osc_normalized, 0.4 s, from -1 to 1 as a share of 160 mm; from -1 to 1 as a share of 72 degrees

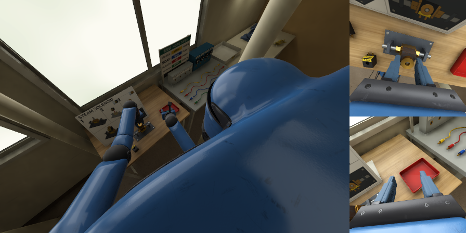R 494 -354 162, 72 -39 -58, -48 -88 0, 58. L 556 -138 124, 0 0 -100, 6 -100 0, 37. Base. Camera 80 -47 906, 38 -36 -85, -69 -72 0

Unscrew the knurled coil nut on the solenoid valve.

[0.000, 0.000, 0.000, 0.000, 0.000, 0.000, -0.23, 0.000, 0.000, 0.000, 0.000, 0.000, 0.000, 1.00, 0.000, 0.000, 0.000]
